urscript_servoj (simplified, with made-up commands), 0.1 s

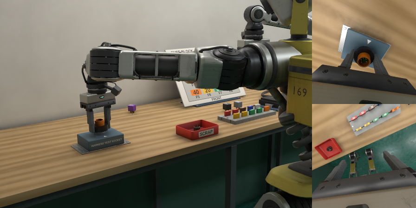R joints 107 34 -82 110 109 -101 79, 369 -101 215, 0 0 -100, 0 -100 0, 110. L joints 108 75 -115 86 95 -83 -149, 429 473 65, 0 0 -100, -35 94 0, 52. Torso joints 332. Base. Camera -717 716 407, 91 -36 -23, -37 -93 -3
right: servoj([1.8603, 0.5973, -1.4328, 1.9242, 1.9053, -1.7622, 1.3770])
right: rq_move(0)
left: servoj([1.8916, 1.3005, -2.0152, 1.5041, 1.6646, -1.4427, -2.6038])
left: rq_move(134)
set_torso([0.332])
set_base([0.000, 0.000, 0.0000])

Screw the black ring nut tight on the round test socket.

left: servoj([1.8902, 1.3006, -2.0161, 1.5048, 1.6641, -1.4404, -2.6034])
left: rq_move(108)
